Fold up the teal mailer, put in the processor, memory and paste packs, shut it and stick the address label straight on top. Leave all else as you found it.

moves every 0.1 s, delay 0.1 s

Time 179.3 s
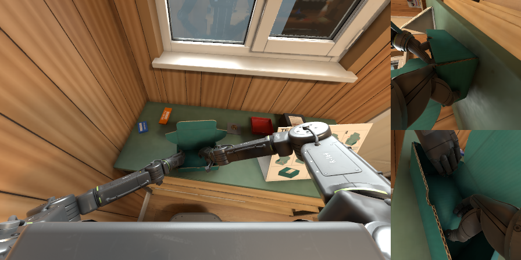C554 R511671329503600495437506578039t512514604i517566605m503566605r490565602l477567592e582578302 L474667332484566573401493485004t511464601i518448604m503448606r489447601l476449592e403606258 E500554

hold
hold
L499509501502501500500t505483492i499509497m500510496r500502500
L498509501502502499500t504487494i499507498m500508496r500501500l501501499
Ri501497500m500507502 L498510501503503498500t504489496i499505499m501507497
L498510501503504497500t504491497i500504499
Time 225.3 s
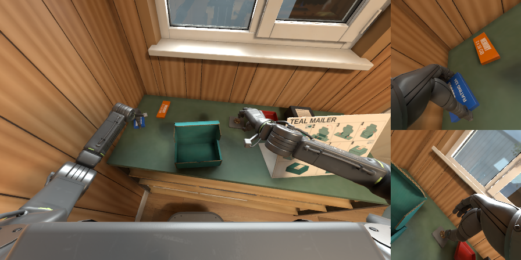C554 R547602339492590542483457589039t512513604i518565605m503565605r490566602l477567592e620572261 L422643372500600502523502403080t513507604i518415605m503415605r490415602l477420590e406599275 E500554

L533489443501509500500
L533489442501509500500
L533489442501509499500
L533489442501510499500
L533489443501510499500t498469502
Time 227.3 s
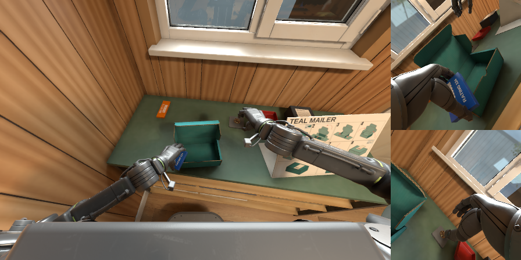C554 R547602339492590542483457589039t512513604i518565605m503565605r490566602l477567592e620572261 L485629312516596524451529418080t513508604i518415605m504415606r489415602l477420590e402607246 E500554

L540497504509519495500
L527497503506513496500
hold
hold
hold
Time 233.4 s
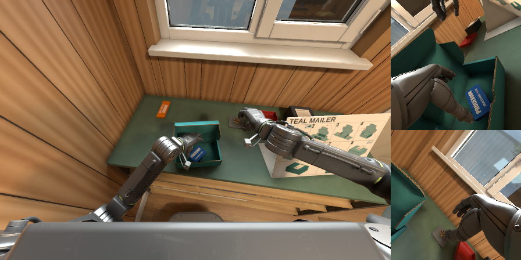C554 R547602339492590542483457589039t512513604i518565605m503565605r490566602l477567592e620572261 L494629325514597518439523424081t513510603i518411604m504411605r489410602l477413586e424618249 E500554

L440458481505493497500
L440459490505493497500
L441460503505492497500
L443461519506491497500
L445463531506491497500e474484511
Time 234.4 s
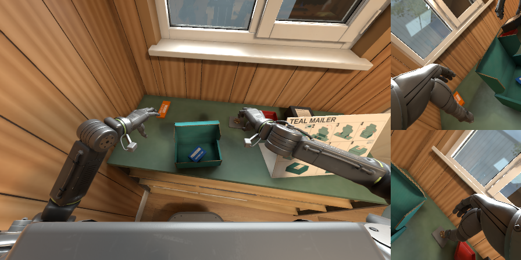C554 R547602339492590542483457589039t512513604i518565605m503565605r490566602l477567592e620573261 L452598337517591537460540418081t513510603i518411604m504411605r489409602l477413586e401606249 E500554

L491454500509487496500e494492514
L498468496506491497500e493492510
L500481496
hold
hold
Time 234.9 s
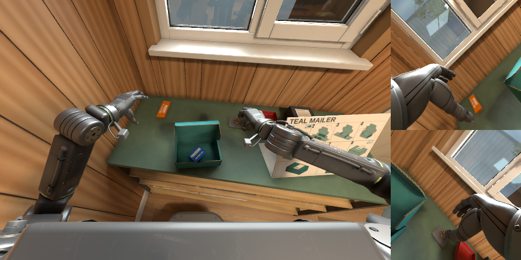C554 R547602339492590542483457589039t512513604i518565605m503565605r490566602l477567592e620573261 L449584338515587547473549417081t513510603i518411604m504411605r489409602l477413586e399604253 E500554

hold
hold
hold
B500501495
B499504485
B498508472
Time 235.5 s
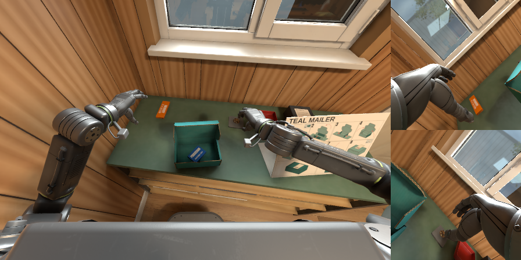C554 R547602339492590542483457589039t512513604i518565605m503565605r490566602l477567592e620573261 L449583338515587547474550417081t513510603i518411604m504411605r489409602l477413586e399604253 E500554

B497511460
B496513449
B495516440
B495518433
B495520428
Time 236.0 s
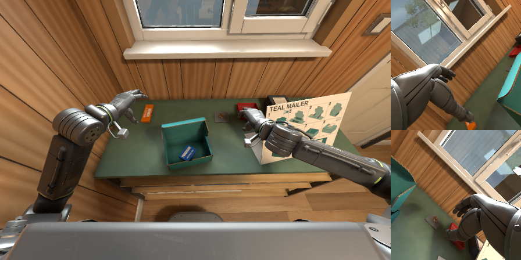C554 R547602339492590542483457589039t512513604i518565605m503565605r490566602l477567592e620572261 L449583338515587547474550417081t513510603i518411604m504411605r489409602l477413586e399604253 E500554

B495521424
B495521423
B495520425
B495519429
B495517434
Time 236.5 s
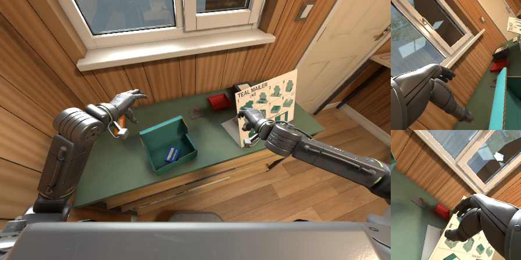C554 R547602339492590542483457589039t512513604i518565605m503565605r490566602l477567592e620573261 L449583338515587547474550417081t513510603i518411604m504411605r489409602l477413586e399604253 E500554

B496515442
B497513452
B497510463
B498507475
B499503488
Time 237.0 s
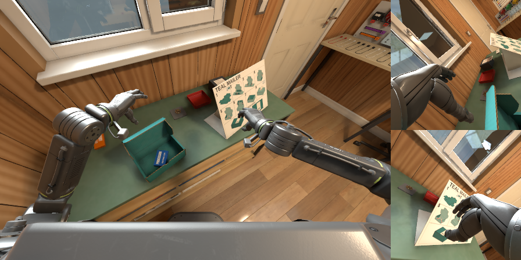C554 R547602339492590542483457589039t512513604i518565605m503565605r490566602l477567592e620573261 L449583338515587547474550417081t513510603i518411604m504411605r489409602l477413586e399604253 E500554

hold
hold
hold
hold
hold
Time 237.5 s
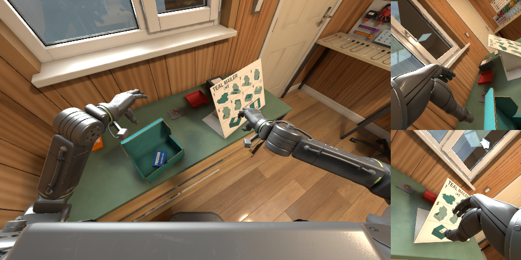C554 R547602339492590542483457589039t512513604i518565605m503565605r490566602l477567592e620573261 L449583338515587547474550417081t513510603i518411604m504411605r489409602l477413586e399604253 E500554

hold
hold
Le510508501
Le525517503
Le538525504
Le546527506
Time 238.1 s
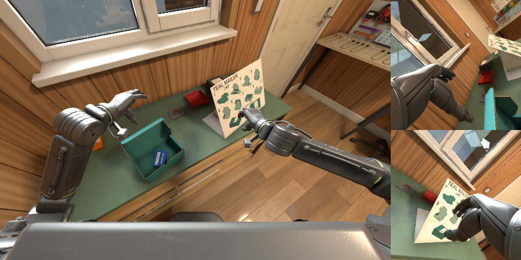C554 R547602339492590542483457589039t512513604i518565605m503565605r490566602l477567592e620573261 L449583338515587547474550417081t513510603i518411604m504411605r489409602l477413586e405608253 E500554

Le548525507
Le537517506
hold
hold
hold
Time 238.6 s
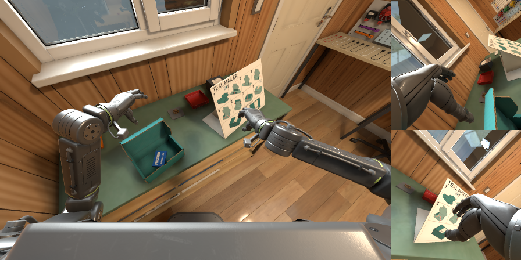C554 R547602339492590542483457589039t512513604i518565605m503565605r490566602l477567592e620573261 L449583338515587547474550417081t513510603i518411604m504411605r489409602l477413586e417614255 E500554

hold
hold
hold
L487508498499501501500e481494488
L473517496497502501500e460485474
L457527494495503502500e440473460
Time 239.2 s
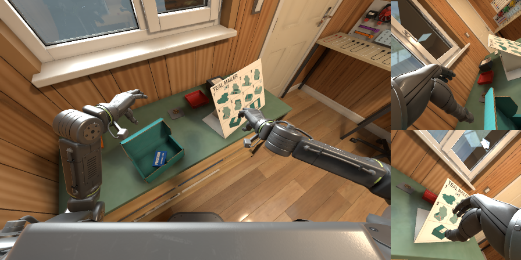C554 R547602339492590542483457589039t512513604i518565605m503565605r490566602l477567592e620572261 L448584338515587547473550417081t513510603i518411604m504411605r489409602l477413586e416614255 E500554

L446532493493503503500e439467454
L440536493493504503500e451469455
L437538493493504503500
L437539492492504503500
L437539492492504504500
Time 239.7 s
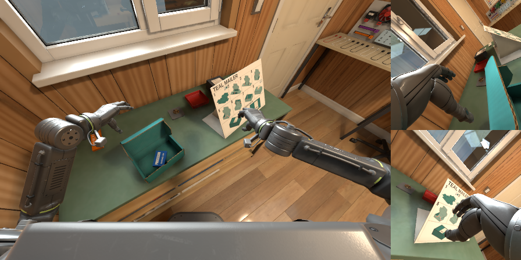C554 R547602339492590542483457589039t512513604i518565605m503565605r490566602l477567592e620573261 L426598336514591538467540415081t513510603i518411604m504411605r489409602l477413586e395602235 E500554

L437539492492504504500
L436539492492504504500
L436540492492503504500
L499499498500500500500
hold
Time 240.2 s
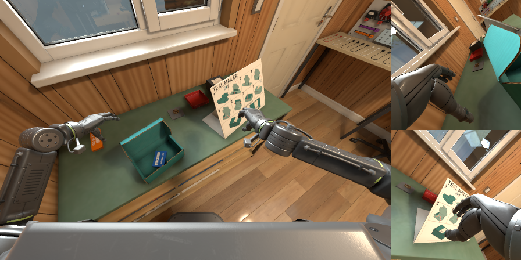C554 R547602339492590542483457589039t512513604i518565605m503565605r490566602l477567592e620572261 L412608333513594531463534414081t513510603i518411604m504411605r489410602l477413586e392599231 E500554

hold
hold
hold
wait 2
Le512513505
Le524523510
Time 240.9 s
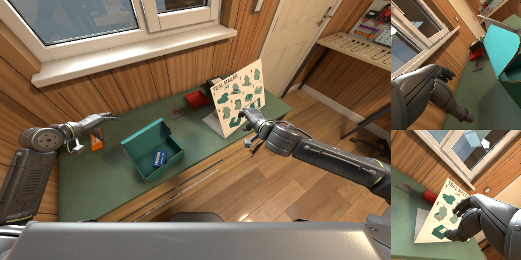C554 R547602339492590542483457589039t512513604i518565605m503565605r490566602l477567592e620572261 L411608333513594531462534414081t513510603i518411604m504411605r489410602l477413586e392599231 E500554

Le534531515
Le534529516
hold
hold
hold
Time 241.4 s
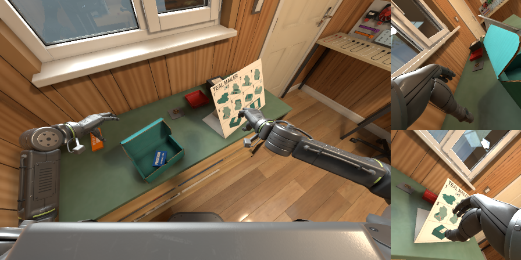C554 R547602339492590542483457589039t512513604i518565605m503565605r490566602l477567592e620573261 L411608334513594531463534414081t513510603i518411604m504411605r489410602l477413586e402608235 E500554

hold
hold
hold
hold
L491504509500501500500e488491505
L480510519499503501500e481485513
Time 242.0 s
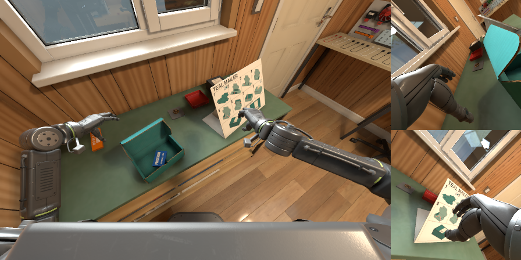C554 R547602339492590542483457589039t512513604i518565605m503565605r490566602l477567592e620572261 L411608334513594531462534414081t513510603i518411604m504411605r489410602l477413586e403609236 E500554

L469515529498504501500
L463518535497504502500
L459520536496504502500
L458522533496504502500
L458524524495504503500
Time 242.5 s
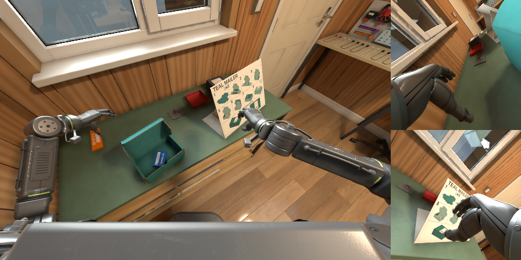C554 R547602339492590542483457589039t512513604i518565605m503565605r490566602l477567592e620573261 L399615346514596526457530415081t513510603i518411604m504411605r489410602l477413586e396603245 E500554

L459526514495503504500
L461528503494502505500
L463529494493501505500
L465530489493500505500
L466531486493500505500
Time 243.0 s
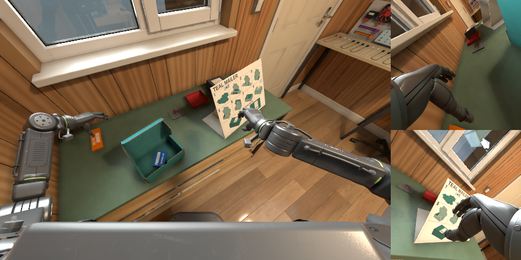C554 R547602339492590542483457589039t512513604i518565605m503565605r490566602l477567592e620572261 L382627349510598517453519414081t513510603i518411604m504411605r489410602l477413586e392597255 E500554

L466530485493499505500
L467530485492499505500
L469528485492500504500
L474525487493500504500
L482516491
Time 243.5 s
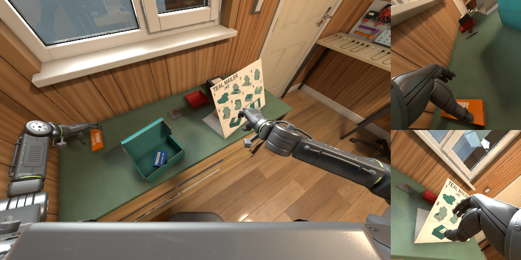C554 R547602339492590542483457589039t512513604i518565605m503565605r490566602l477567592e621572261 L370638344505600508452509413081t513510603i518411604m504411605r489410602l477413586e391595257 E500554

L490508494
hold
hold
hold
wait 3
L502499500
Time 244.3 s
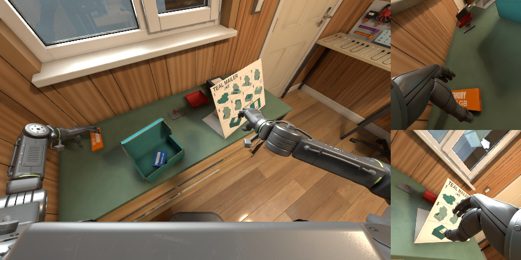C554 R547602339492590542483457589039t512513604i518565605m503565605r490566602l477567592e620572261 L366642342503600505452505412081t513510603i518411604m504411605r489410602l477413586e390593258 E500554

hold
L502499500
hold
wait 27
L500501499
L498510501498500501500
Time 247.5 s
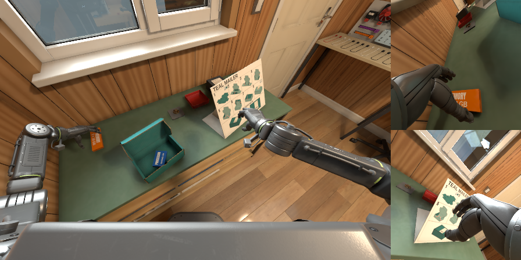C554 R547602339492590542483457589039t512513604i518565605m503565605r490566602l477567592e621572261 L366641342503600505452505412081t513510603i518411604m504411605r489410602l477413586e390593258 E500554

L497520503496500502500
L497527504496500503500
L499529504497500502500
L500528502
L501524501
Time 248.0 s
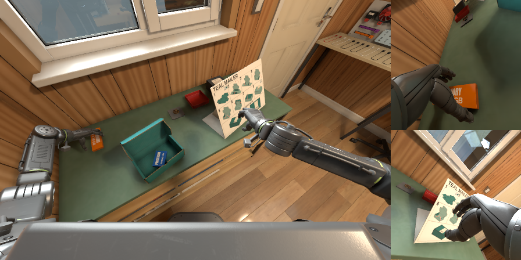C554 R547602339492590542483457589039t512513604i518565605m503565605r490566602l477567592e620572261 L365651343501600500452501412081t513510603i518411604m504411605r489410602l477413586e393593265 E500554

L501516500
hold
hold
L501500499
hold
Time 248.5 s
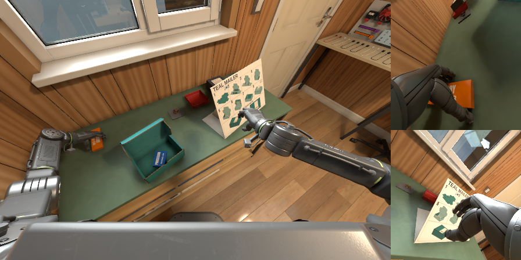C554 R547602339492590542483457589039t512513604i518565605m503565605r490566602l477567592e620572261 L365656344500600500452500412081t513510603i518411604m504411605r489410602l477413586e394593267 E500554

hold
Lt499498501i500501501m500501500r500501500l500501501
Lt499489502i500510502m500505500r500505500l500504502
Lt500490501i500509501
Lm500505500r500505500
Lt500501500i500504500m500505500r501500500
Li500505500m500505500r500499500
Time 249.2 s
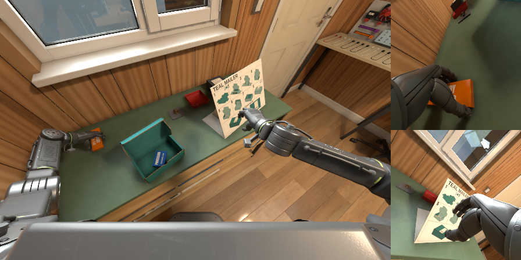C554 R547602339492590542483457589039t512513604i518565605m503565605r490566602l477567592e620572261 L366656343500600500452500412071t513501604i518420605m504416605r489414602l477417588e394593267 E500554

Li500506500m500505500l500501501
Li500505500m500505500l500505503
Li500505500m500505500l500501501
Li500505500m500505500l500503501
Li500505500m500505500l500503501
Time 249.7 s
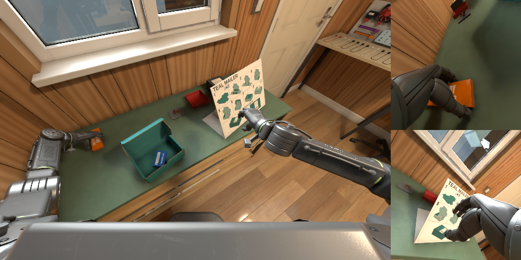C554 R547602339492590542483457589039t512513604i518565605m503565605r490566602l477567592e620572261 L365656343500600500452500412064t513503605i518429605m504424605r489413602l477419589e394593267 E500554

Li500505500m499500500l500505502
Li500505500l500505501
Li500505500m500499500l500504500
Lt500499500i500501500l500504500
Lt500489502i500503500m500503500r500501500l500505500
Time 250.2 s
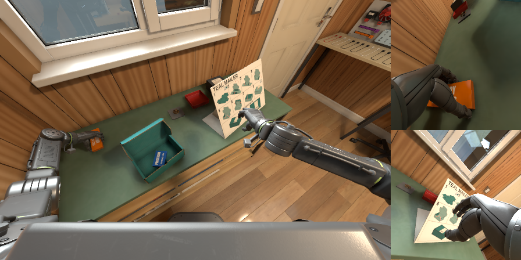C554 R547602339492590542483457589039t512513604i518565605m503565605r490566602l477567592e620572261 L365656343500600500452500412062t512504604i518435605m503425605r489413602l477428592e394593267 E500554

Lt501480502i500507499m500505500r500502500
Lt501477500i500511498m500506499r500503501
Lt502482500i499512498m500506499r500503501
Lt502484499i499514497m500506499l500501500
Li499515497l500502500
